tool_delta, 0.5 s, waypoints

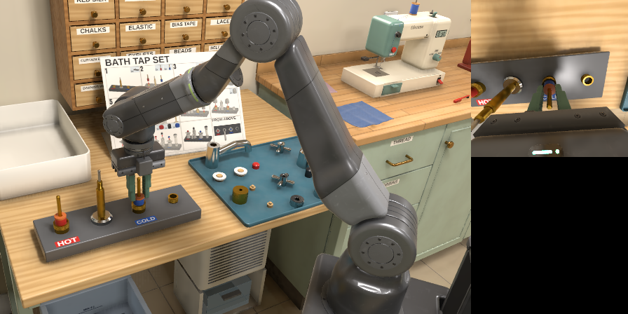R -165 678 943, 0 100 0, 86 0 51, 23. Camera 760, 5 51 86, 100 -9 0

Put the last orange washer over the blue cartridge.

R500500500500500500515
